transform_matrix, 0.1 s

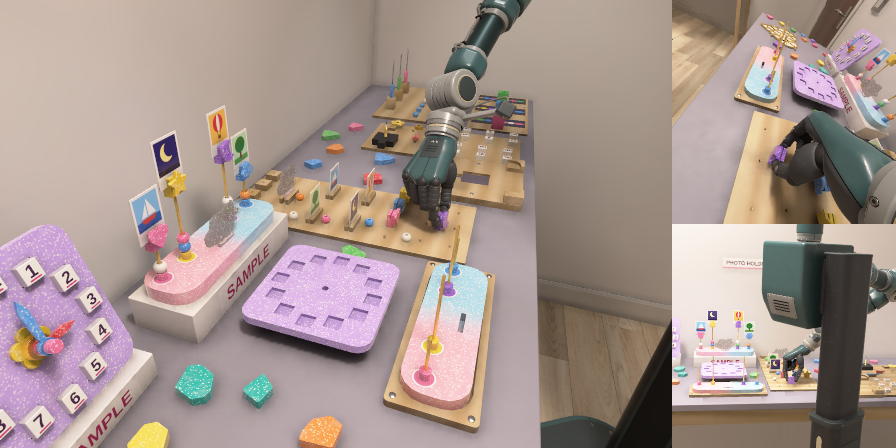R 329 -248 853, -11 15 -98, 76 65 1, 8, tips 15 29 125, 15 61 126, 7 45 63, -11 43 56, -22 42 51. Base. Camera 669 381 1255, -20 -83 -52, -97 23 1
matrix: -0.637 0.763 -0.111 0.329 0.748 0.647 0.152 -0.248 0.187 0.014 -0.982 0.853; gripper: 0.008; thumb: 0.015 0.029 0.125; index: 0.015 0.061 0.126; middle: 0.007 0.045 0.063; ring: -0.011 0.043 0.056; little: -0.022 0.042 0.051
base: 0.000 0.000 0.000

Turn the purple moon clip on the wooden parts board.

matrix: -0.637 0.762 -0.111 0.329 0.747 0.647 0.151 -0.247 0.187 0.014 -0.982 0.851; gripper: 0.000; thumb: 0.017 0.044 0.121; index: 0.018 0.047 0.121; middle: 0.007 0.044 0.063
